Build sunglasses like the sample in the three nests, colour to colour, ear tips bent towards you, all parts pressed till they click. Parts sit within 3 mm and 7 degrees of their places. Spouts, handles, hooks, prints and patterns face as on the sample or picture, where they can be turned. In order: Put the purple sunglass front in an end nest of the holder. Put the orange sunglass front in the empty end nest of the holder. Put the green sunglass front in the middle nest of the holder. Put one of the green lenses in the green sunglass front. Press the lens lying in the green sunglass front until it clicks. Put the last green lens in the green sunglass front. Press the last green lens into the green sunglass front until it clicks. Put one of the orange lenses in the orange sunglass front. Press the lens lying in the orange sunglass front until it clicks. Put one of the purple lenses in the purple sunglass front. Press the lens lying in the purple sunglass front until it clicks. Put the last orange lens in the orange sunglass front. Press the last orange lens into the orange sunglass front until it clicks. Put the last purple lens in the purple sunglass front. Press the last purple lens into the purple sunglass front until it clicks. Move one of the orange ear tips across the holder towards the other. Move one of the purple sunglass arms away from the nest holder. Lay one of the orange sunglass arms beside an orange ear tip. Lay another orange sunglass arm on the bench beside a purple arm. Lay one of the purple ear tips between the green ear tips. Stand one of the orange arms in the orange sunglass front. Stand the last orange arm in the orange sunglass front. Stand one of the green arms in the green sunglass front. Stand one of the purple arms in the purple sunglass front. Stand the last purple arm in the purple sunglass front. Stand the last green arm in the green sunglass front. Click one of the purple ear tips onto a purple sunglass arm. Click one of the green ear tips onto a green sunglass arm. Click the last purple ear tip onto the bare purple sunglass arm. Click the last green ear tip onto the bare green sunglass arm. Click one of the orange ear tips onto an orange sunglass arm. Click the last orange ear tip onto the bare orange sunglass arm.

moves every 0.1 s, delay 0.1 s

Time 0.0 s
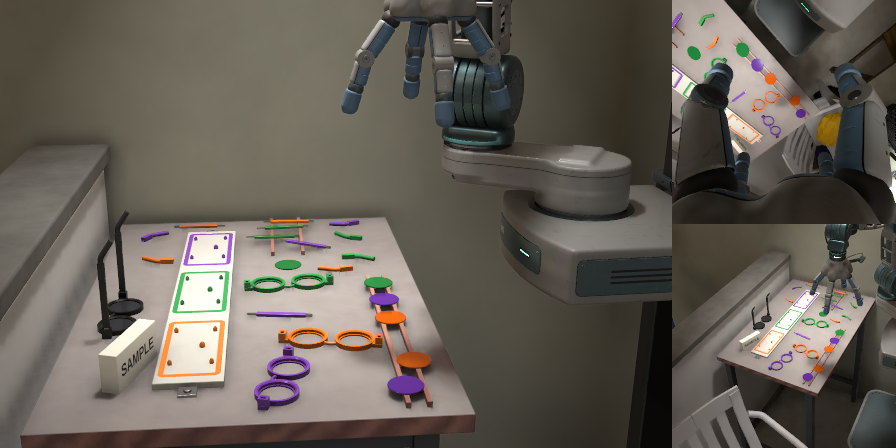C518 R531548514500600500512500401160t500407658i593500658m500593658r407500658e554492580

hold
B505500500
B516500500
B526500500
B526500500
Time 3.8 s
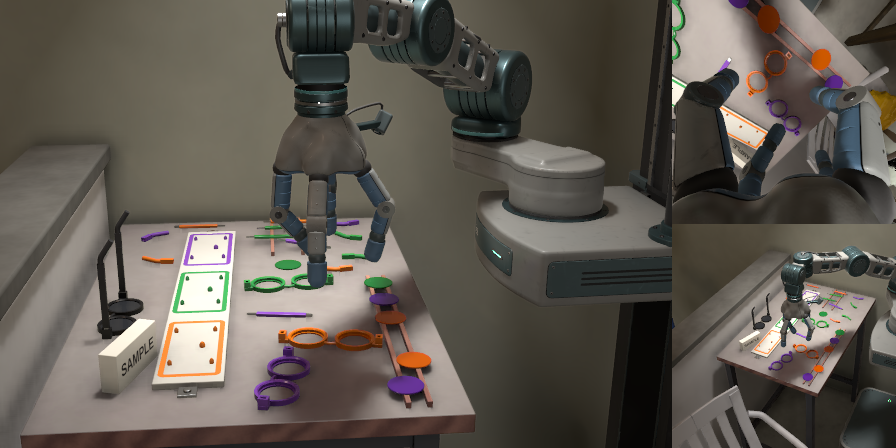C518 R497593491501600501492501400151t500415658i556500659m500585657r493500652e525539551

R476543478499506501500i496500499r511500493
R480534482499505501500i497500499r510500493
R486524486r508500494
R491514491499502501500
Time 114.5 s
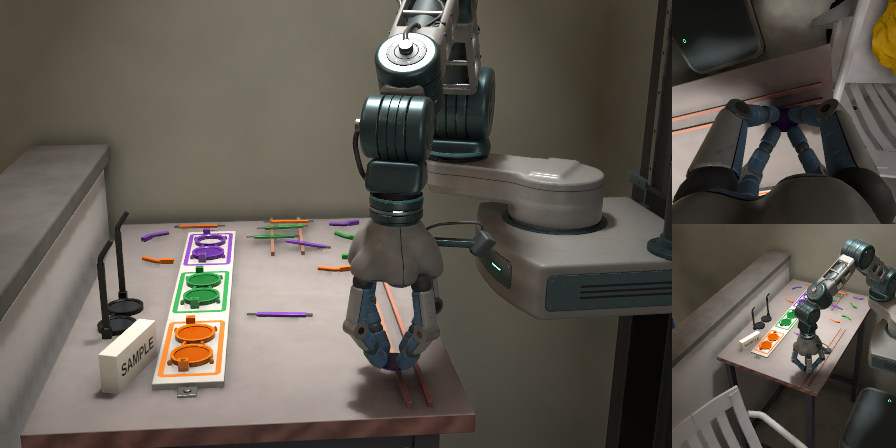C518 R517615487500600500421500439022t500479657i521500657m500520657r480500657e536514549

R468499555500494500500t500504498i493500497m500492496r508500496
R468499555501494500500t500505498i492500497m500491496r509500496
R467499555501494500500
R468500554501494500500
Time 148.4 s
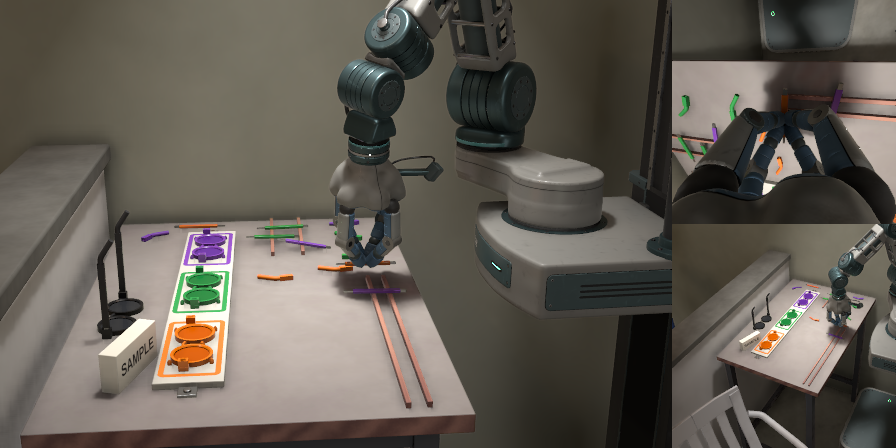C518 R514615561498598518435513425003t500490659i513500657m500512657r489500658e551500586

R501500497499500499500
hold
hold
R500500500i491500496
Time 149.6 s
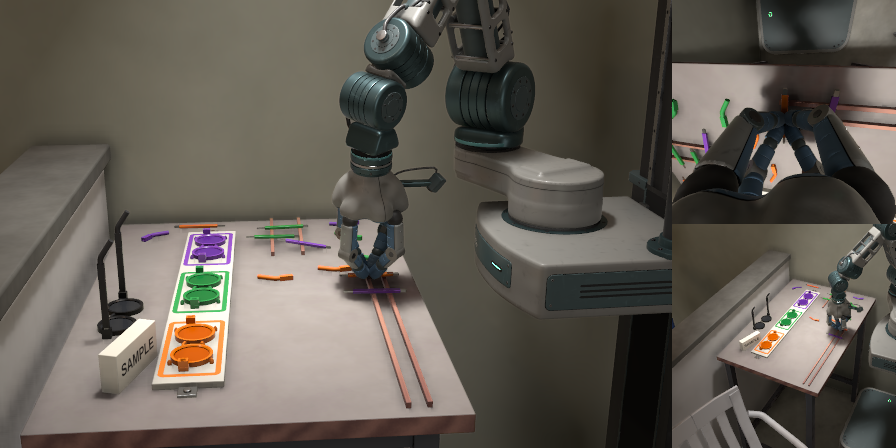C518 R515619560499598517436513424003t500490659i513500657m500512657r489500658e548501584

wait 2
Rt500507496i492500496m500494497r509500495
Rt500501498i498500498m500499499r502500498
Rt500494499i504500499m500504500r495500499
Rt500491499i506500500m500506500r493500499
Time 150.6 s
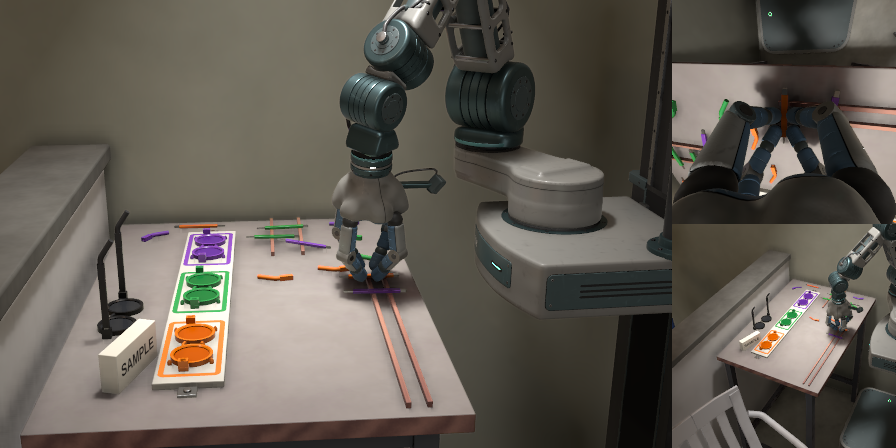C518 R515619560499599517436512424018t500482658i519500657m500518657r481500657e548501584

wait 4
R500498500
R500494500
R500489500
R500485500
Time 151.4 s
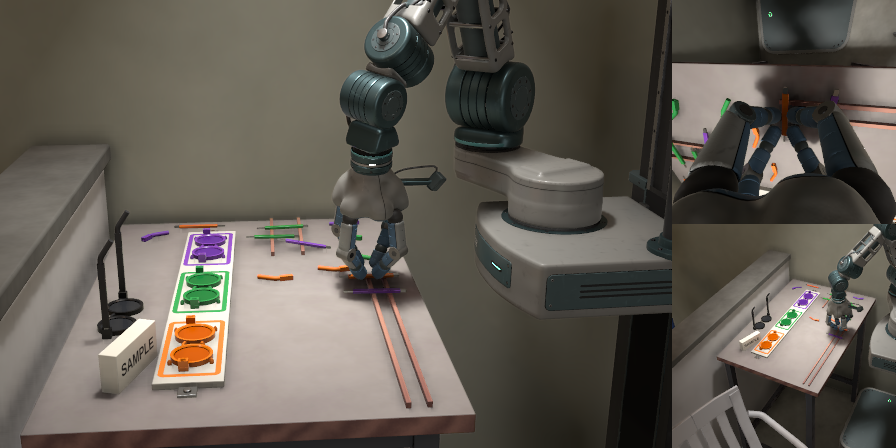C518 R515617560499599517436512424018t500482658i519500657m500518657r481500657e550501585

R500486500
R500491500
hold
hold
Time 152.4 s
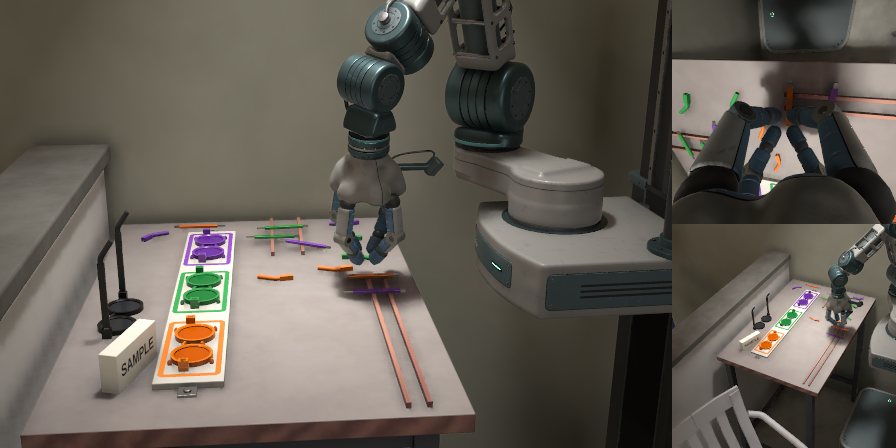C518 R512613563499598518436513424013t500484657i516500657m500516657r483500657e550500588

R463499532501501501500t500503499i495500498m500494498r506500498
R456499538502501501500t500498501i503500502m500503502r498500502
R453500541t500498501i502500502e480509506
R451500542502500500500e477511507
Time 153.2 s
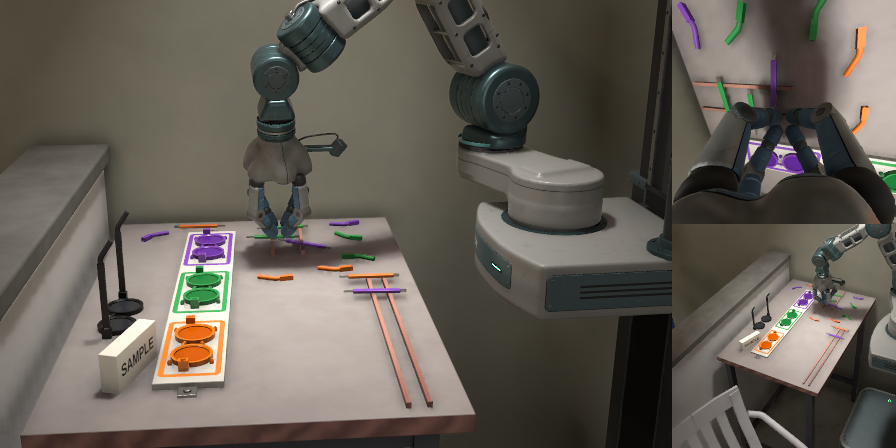C518 R474612596499598521436516425013t500484657i516500658m500516658r484500657e532507594

R450500542503501501500
R450499542
R451499541502500501500
R454499540502500502500
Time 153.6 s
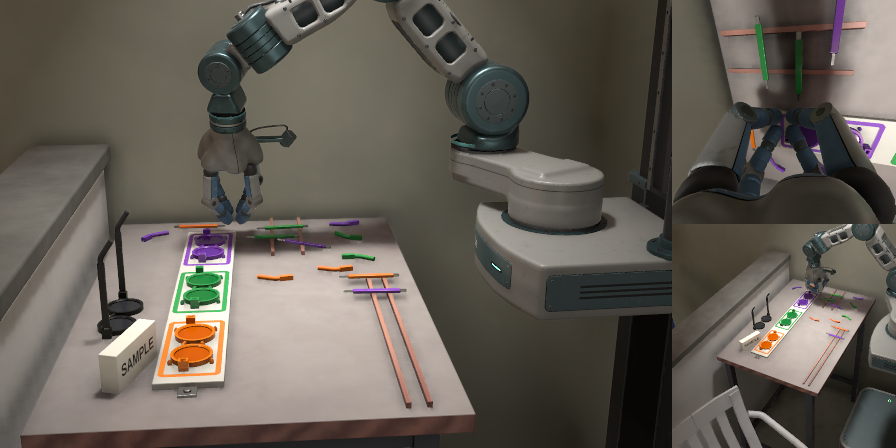C518 R454612613500597523435518426014t500484657i516500658m500516658r484500657e517515598

R458500535502500502500
R468500526502500501500
R479500516
R488499508
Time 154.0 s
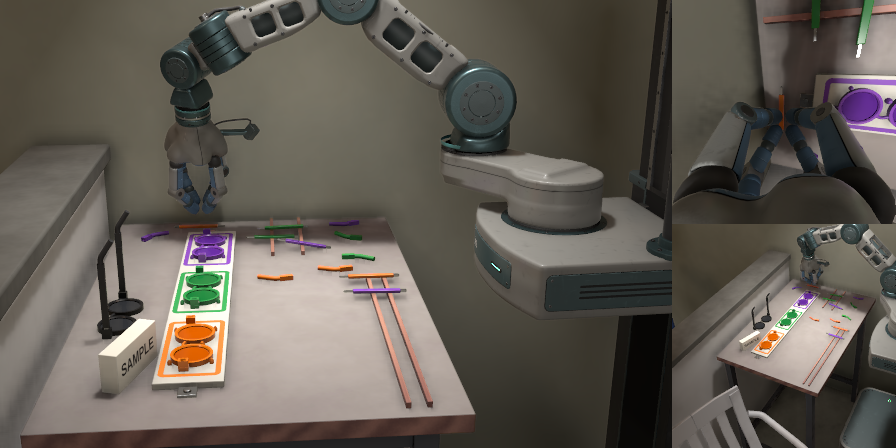C518 R441612625499597525435518427014t500484657i516500658m500516658r484500657e506522600

R494499504
R497500501501500501500
hold
hold
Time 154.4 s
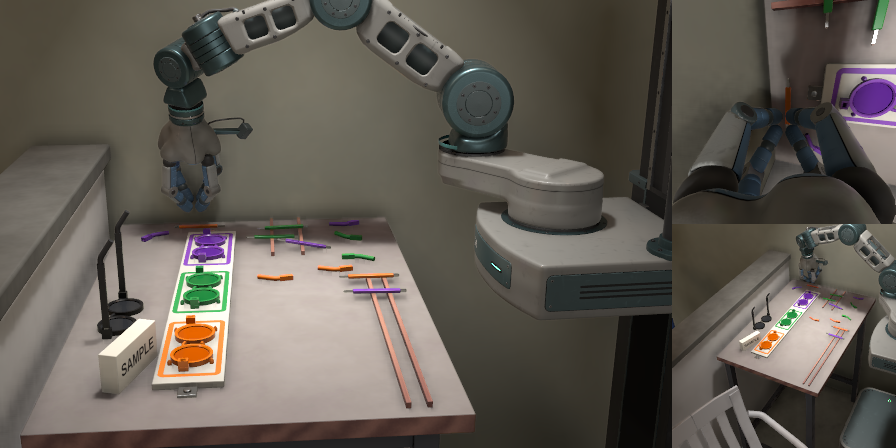C518 R439612626498597526434518427014t500484657i516500658m500516658r484500657e505523600

hold
hold
R502509501
R503517503e500508505
R504519504
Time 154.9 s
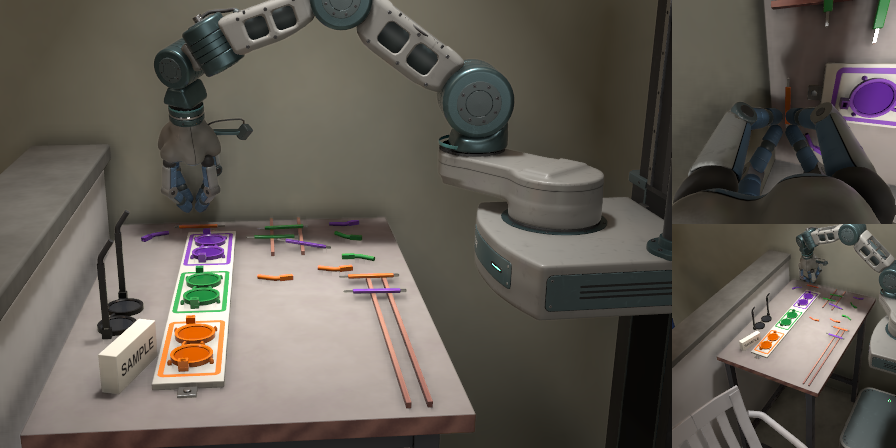C518 R439614627498597526434519427014t500484657i516500658m500516658r484500657e505524601

R502516503
R501513500
R501511500
R501506500
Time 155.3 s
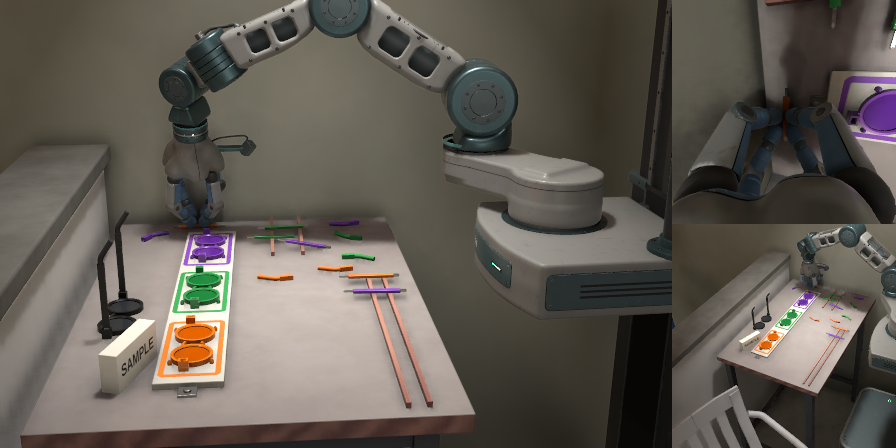C518 R440621627498597526434518427013t500484657i516500658m500516657r484500657e504526602

R501504501
hold
Ri502500501m500502501
Ri503500501
R501504501t500504500i497500501m500496501r505500500
R501505501
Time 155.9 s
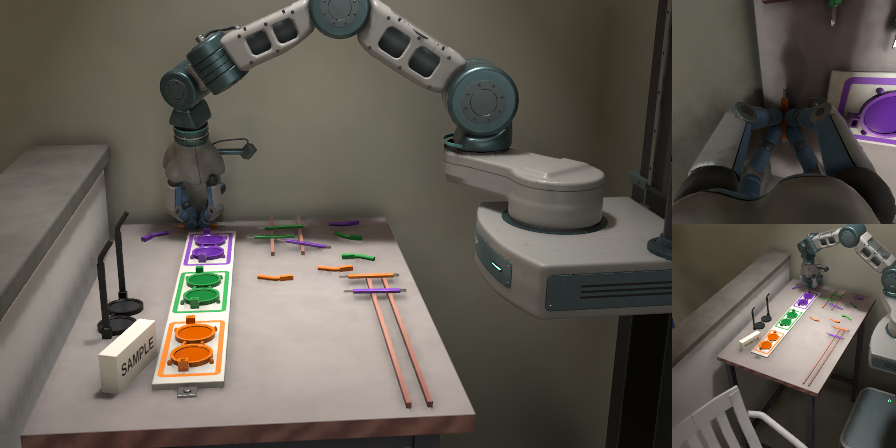C518 R440621627498597526434518427012t500484657i515500657m500515657r484500657e504526602

Rt500505500i496500501r505500500
R500505501t500505500i496500500m500496500r505500500
Rt500505500i496500500m500495500r506500500
Rt500501499i499500500r506500499
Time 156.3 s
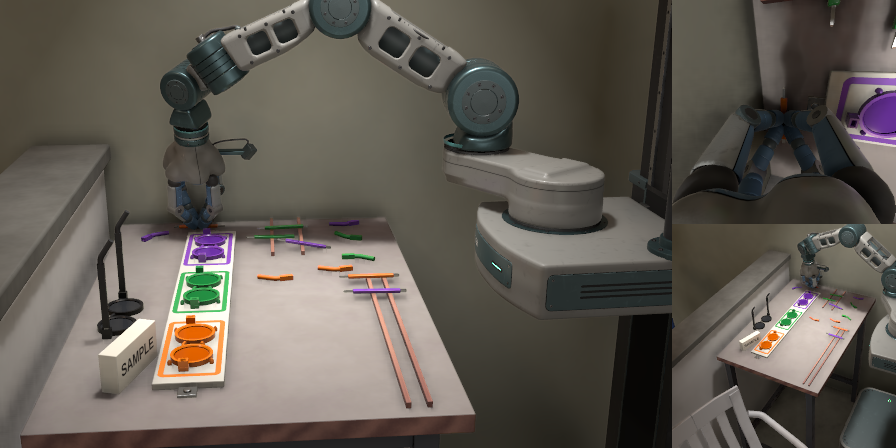C518 R440621627498597526434518427004t500488658i511500658m500511658r488500658e504526602

Rt500503498i497500498m500497498r505500497
R501505502t500506496i492500495m500492495r510500494
R501499502t500510495i487500493m500488492r514500491
R502491501500502499500
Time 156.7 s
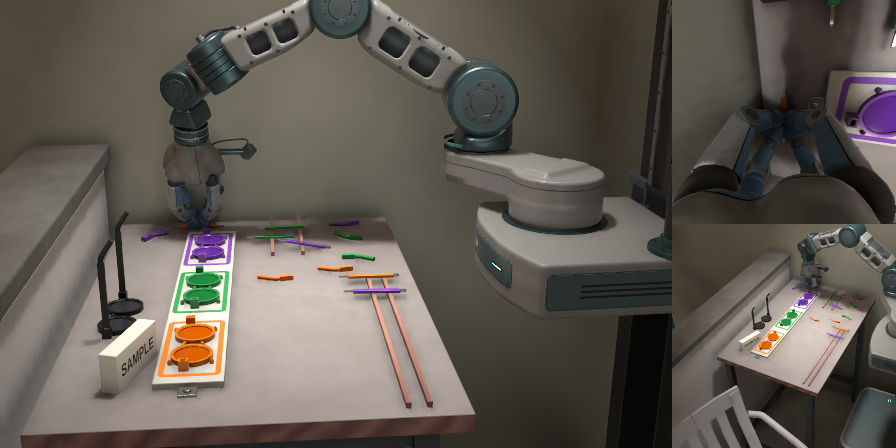C518 R440621627498597526434518427004t500488658i511500657m500511658r488500659e504526602

R505484495500507500500m500487493
R510480487500513500500t500507496i491500495m500491495r511500494
R516480479500522500500
R521481474500528500500i490500495m500490495
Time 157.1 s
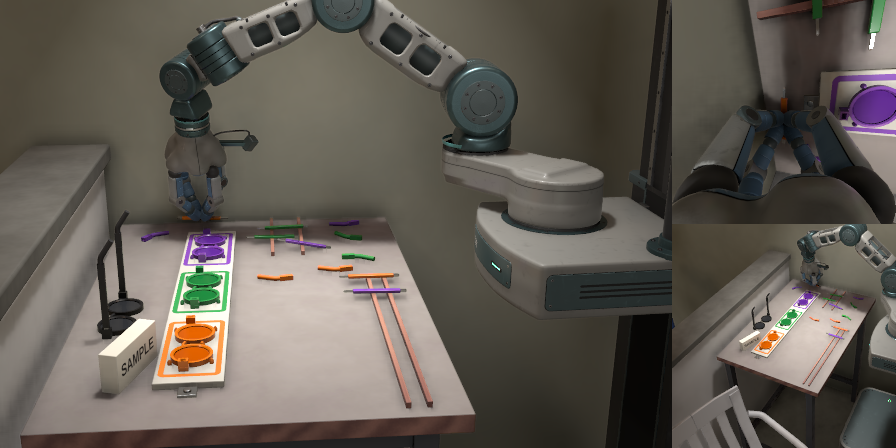C518 R443615624501597526425518436004t500488658i511500658m500511657r488500658e507522599

R524485469500532499500t500508496i489500494m500489494r513500493
R527488467500533499500t500509496i488500494m500488494e509493489
R527492466500534499500i487500493m500487493r514500492e511495492
R529494467500534500500e513495496
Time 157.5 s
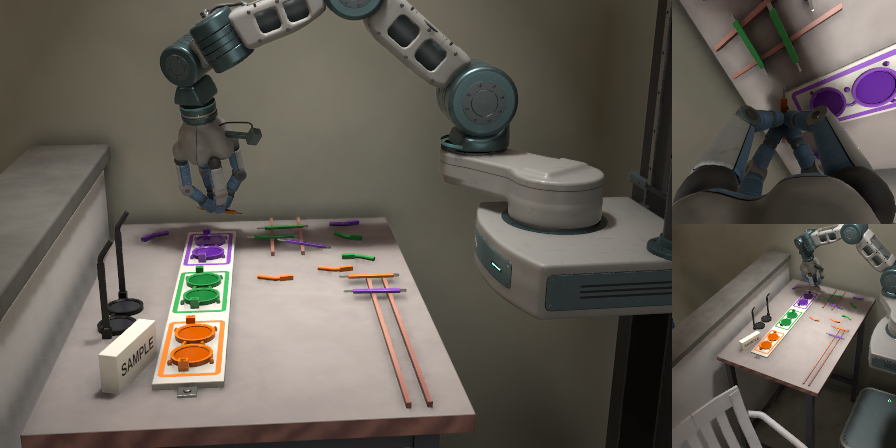C518 R454609611512597523405518475004t500488658i511500657m500511657r488500658e511518595

R529497467500534499500
R529498466499534499500
R529499466499534500500
R530499466499534500500
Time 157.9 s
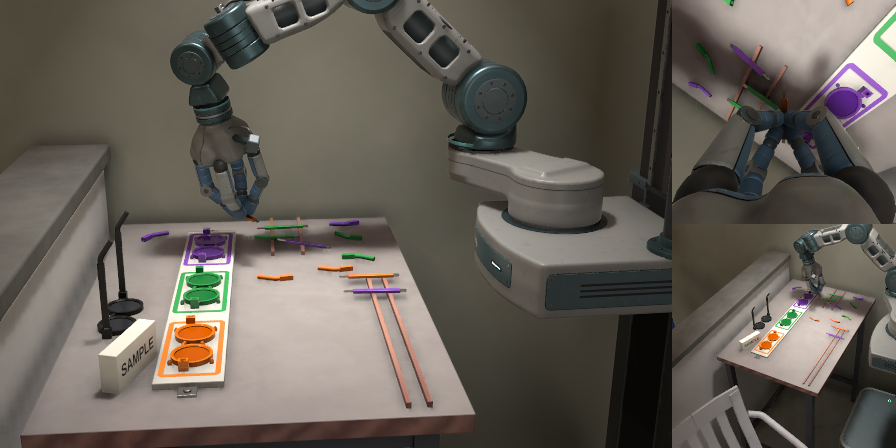C518 R466607597521597515404518523004t500488658i511500657m500511657r488500658e518515594

R530500466499534500500
R530500466499534499500
R530500466498534499500
R530500466498534500500
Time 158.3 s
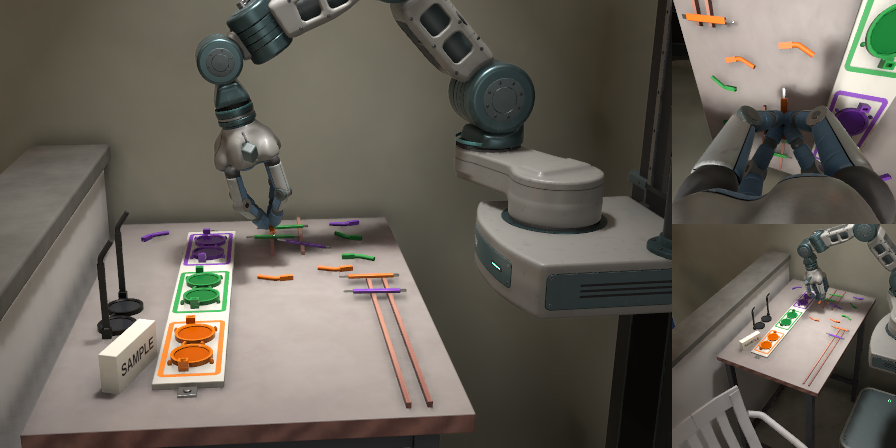C518 R478607583526597504426517565004t500488658i511500657m500511657r488500658e525511596

R531500466499534500500
R531500465499534500500
R531500465498534500500
R531500465498534500500
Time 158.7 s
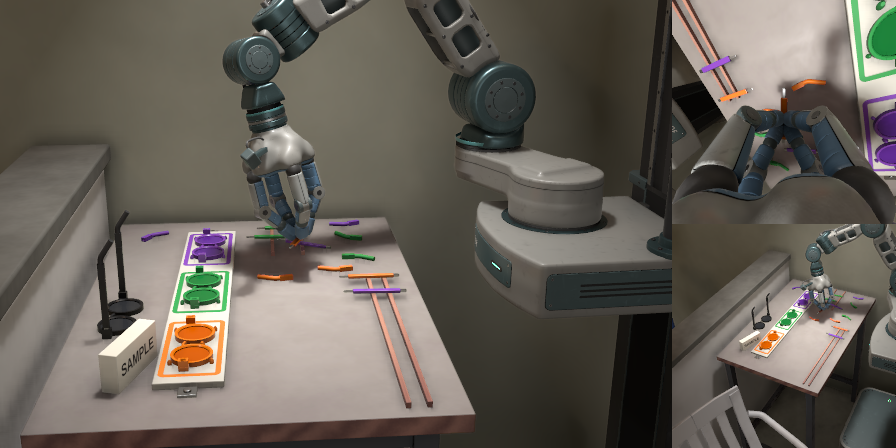C518 R491608568523597491465517592004t500488658i511500657m500511657r488500658e533505595

R531500465499534500500e526492500
R531501465499534500500
R531504466499534500500
R530508467499534499500
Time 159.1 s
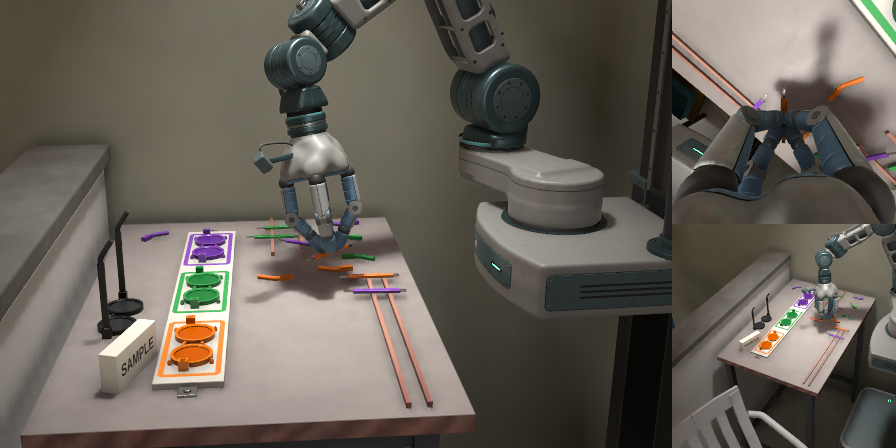C518 R503608554516597481512518598004t500488658i511500657m500511657r488500658e543501595

R529512468499533499500
R526513471499531500500
R518510481499521500500e512501495
R509505490500511500500e512504498
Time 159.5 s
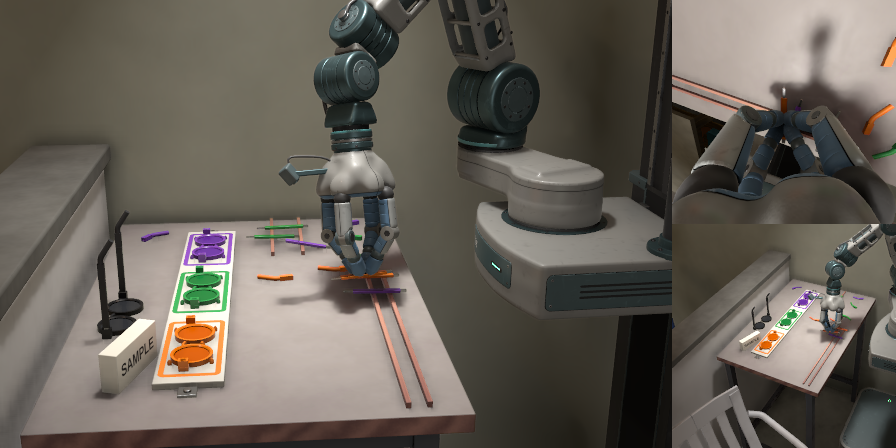C518 R514613541506597475553518583004t500488658i511500657m500511657r488500658e549500592

R504502496500506500500e513508499
R504501498500505500500t500507496i491500495m500491495r511500494e521514499
R504502497499504500500e529520495
R505502494499504500500e529521490
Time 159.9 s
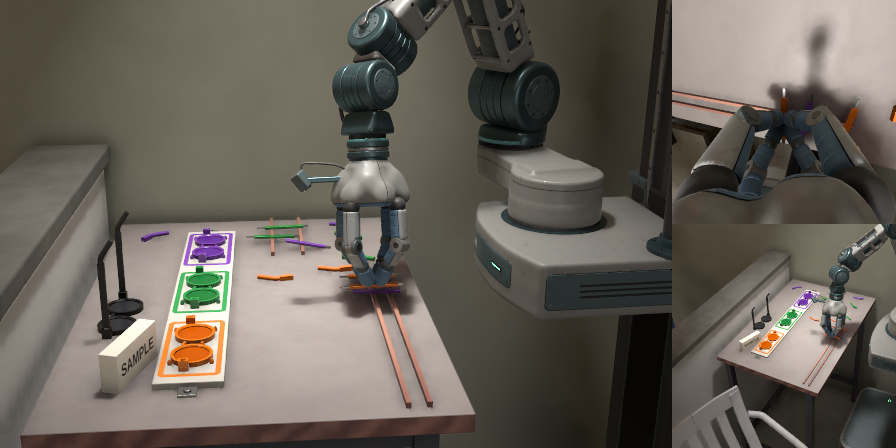C518 R516614539504597475561518577004t500488658i511500657m500511657r488500658e557506591

R504503494500504500500e518513491
R502503497500503500500
R500501500
hold
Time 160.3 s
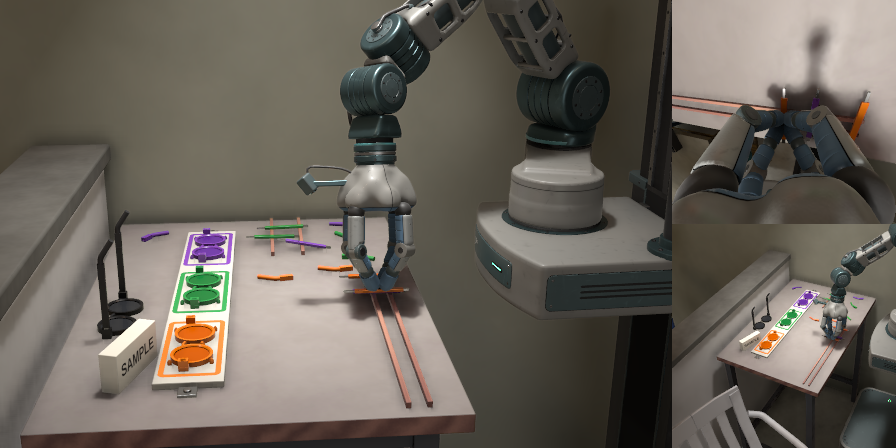C518 R518615537502597475564518575004t500488658i511500657m500511657r488500658e562509588

hold
hold
hold
hold
R501504500
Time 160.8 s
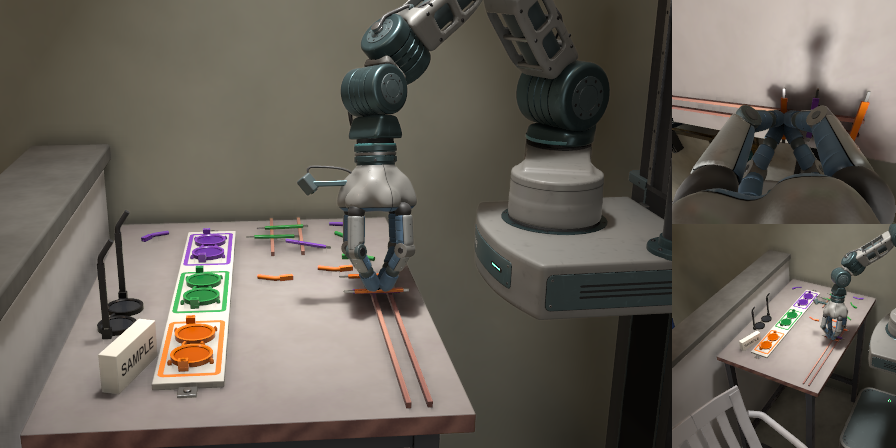C518 R518615537502597474564518574004t500488658i511500657m500511657r488500658e562509588

R501509500
R502511500
R501510500
R501506500
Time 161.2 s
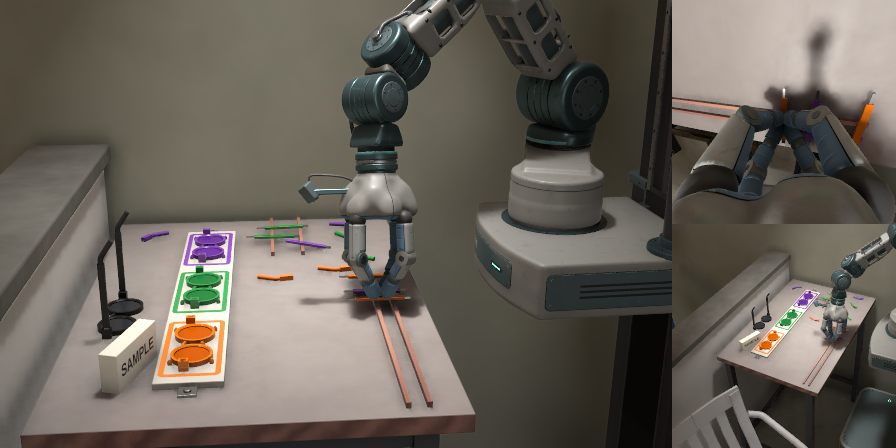C518 R518619537502597474564518575004t500488658i511500657m500511657r488500658e561510587

hold
hold
Rt500506497i492500496m500492496r510500495
Rt500501498i498500498m500498498r503500497
Rt500495500i505500500m500505500r496500499
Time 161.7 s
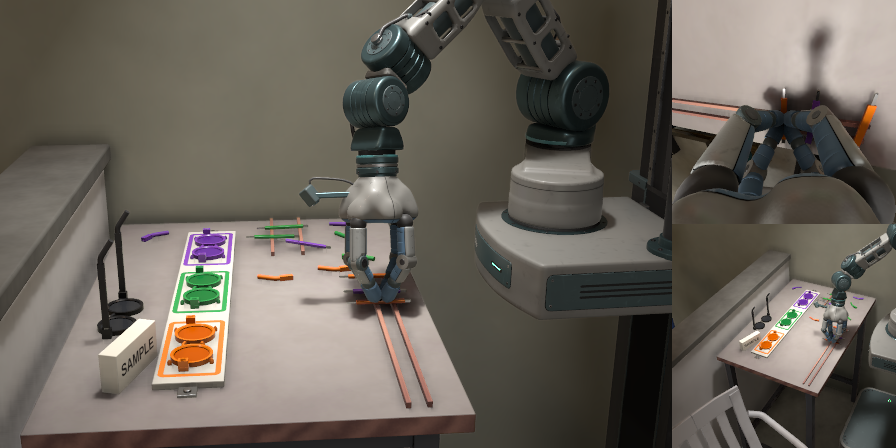C518 R518619537502597474564518575004t500488657i511500657m500511657r488500658e561510587

Rt500493500i507500500m500508500r493500499
Ri508500501
Ri508500501
Ri507500502
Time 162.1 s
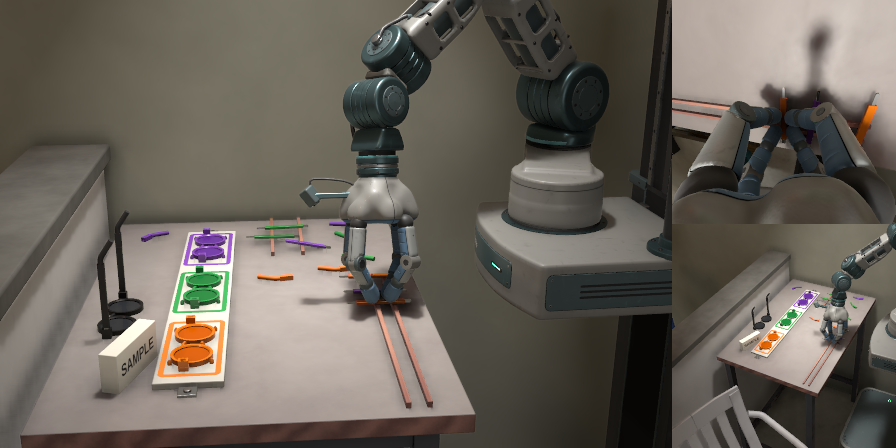C518 R518619537502597474564518575018t500481657i516500656m500518657r481500657e561510587

Ri507500502
hold
Ri506500503
Ri506500503
Ri500500501
R500498500i497500499
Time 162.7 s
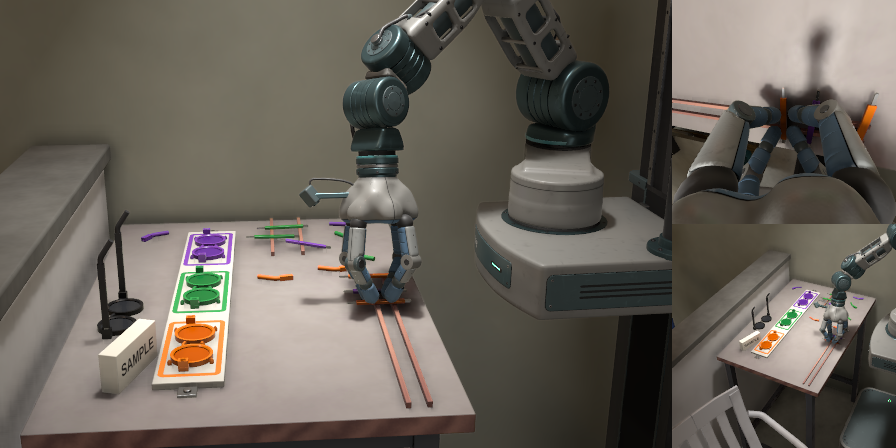C518 R518619537502597474564518574018t500481658i522500659m500518657r481500657e560510587

R500495500m500501501
R500489500
R499484500
R499486501
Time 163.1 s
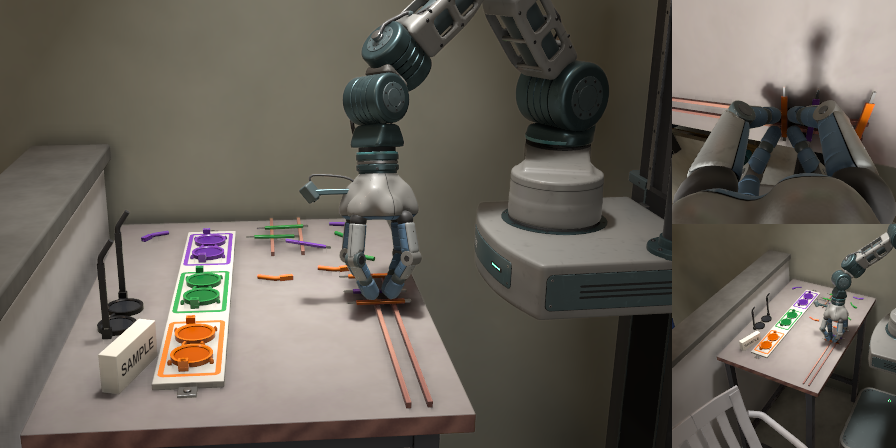C518 R518616537502597474564518574019t500481658i519500658m500519658r481500657e562509588

R500492501500499500500
R500497500
R500499500
hold
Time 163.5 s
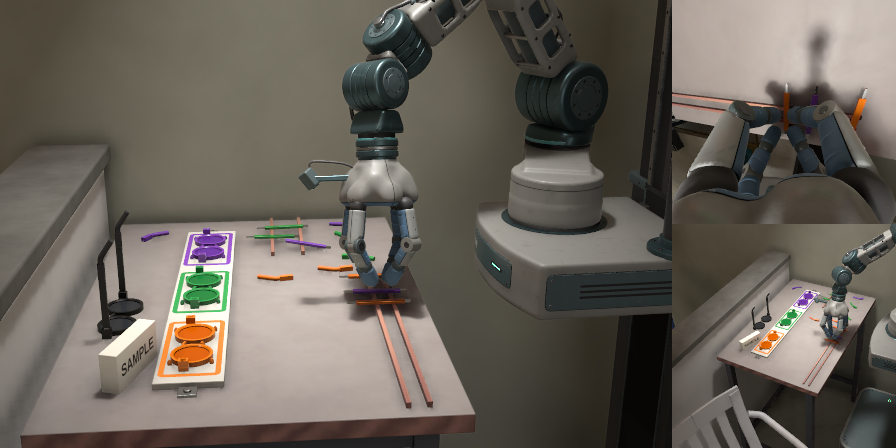C518 R518613537502597474564518575019t500481658i519500657m500519658r481500657e563508589

hold
hold
R494499504500499500500
R486499510501496500500e487500505
R474500519502492500500e476499508
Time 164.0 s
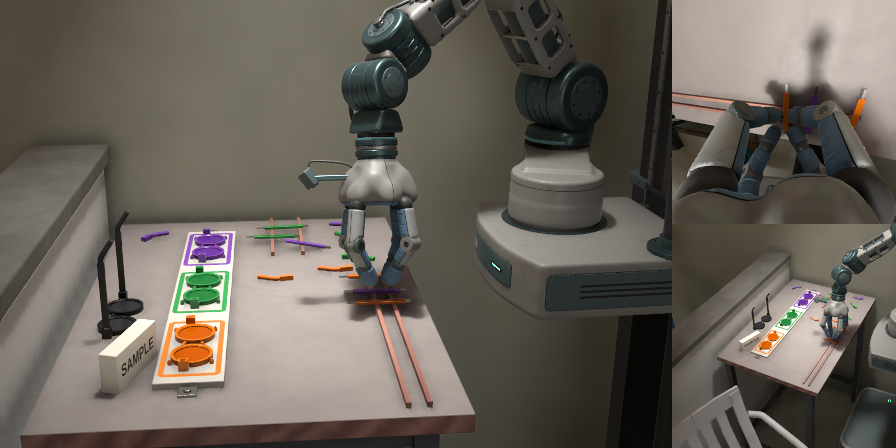C518 R517613539503597474563518576019t500481658i519500657m500519658r481500657e561508590

R465500527503489500500e472502509
R457500533504487501500
R454500537504486501500
R451500538504485501500
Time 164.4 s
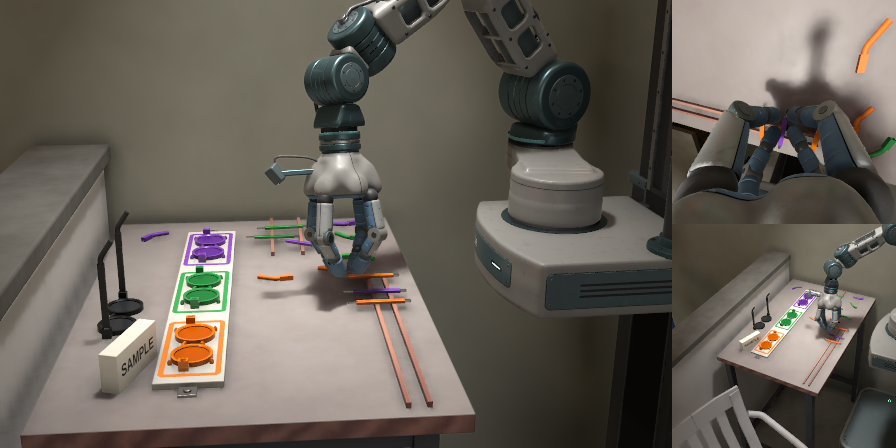C518 R502613550506598480549515586019t500481658i519500657m500519658r481500657e548510594

R451499539504485502500
R451499538504485502500
R452499538504485502500e471517509
R451500538503485503500
